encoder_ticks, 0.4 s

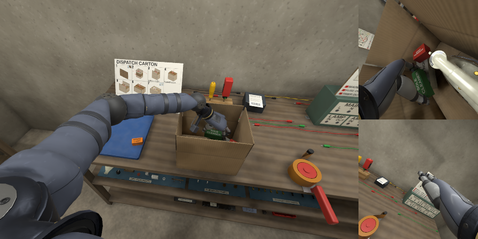R joints 28 101 -26 111 89 -21 11, 548 -428 426, 52 11 -85, 83 18 53, 30, tips 56 104 74, 27 144 97, 4 153 102, -18 145 97, -40 123 85. L joints 72 26 -91 69 95 -42 -55, 635 69 107, 26 7 -96, -10 99 5, 84, tips 15 5 125, 23 -97 127, 6 -92 125, -10 -43 56, -22 -42 51. Torso joints 780. Base. Head 23 46. Camera 124 32 693, 64 28 -71, 40 -92 0
2372,3195,1754,3313,3066,1812,2174,30,56,104,74,27,144,97,4,153,102,-18,145,97,-40,123,85,2864,2349,1013,2830,3134,1573,1418,84,15,5,125,23,-97,127,6,-92,125,-10,-43,56,-22,-42,51,780,0,0,2048,2315,2566

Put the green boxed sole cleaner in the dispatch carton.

2371,3195,1754,3313,3066,1812,2174,30,56,104,74,27,143,97,4,153,102,-17,145,98,-40,123,84,2864,2349,1013,2830,3134,1573,1418,95,15,10,124,23,-101,126,6,-103,125,-10,-42,58,-21,-41,52,780,0,0,2048,2315,2566
